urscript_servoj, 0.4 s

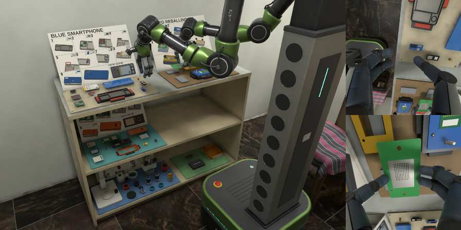R joints -37 24 70 -28 -65 -133, 577 100 823, 0 0 -100, -100 7 0, 51, tips 0 -34 134, 12 34 135, -12 34 135. L joints 31 -3 116 20 -79 151, 452 401 885, -1 0 -100, 100 -1 -1, 39, tips 0 28 145, 12 -28 147, -12 -28 146. Torso joints 642. Base. Camera -633 920 1365, 73 -45 -52, -53 -85 0
servoj([-0.6521, 0.4254, 1.2228, -0.4871, -1.1287, -2.3275]) # right
rq_move(153) # right
set_thumb([0.000, -0.034, 0.134]) # right
set_index([0.012, 0.034, 0.135]) # right
set_middle([-0.012, 0.034, 0.135]) # right
servoj([0.5402, -0.0459, 2.0272, 0.3477, -1.3757, 2.6315]) # left
rq_move(177) # left
set_thumb([0.000, 0.028, 0.145]) # left
set_index([0.012, -0.028, 0.147]) # left
set_middle([-0.012, -0.028, 0.146]) # left
set_torso([0.642])
set_base([0.000, 0.000, 0.0000])

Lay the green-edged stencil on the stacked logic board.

servoj([-0.6172, 0.1093, 1.6737, -0.4405, -1.2428, -2.4309]) # right
rq_move(184) # right
set_thumb([0.000, -0.031, 0.133]) # right
set_index([0.012, 0.032, 0.134]) # right
set_middle([-0.012, 0.032, 0.134]) # right
servoj([0.5405, -0.0441, 2.0234, 0.3482, -1.3741, 2.6306]) # left
set_index([0.012, -0.027, 0.147]) # left
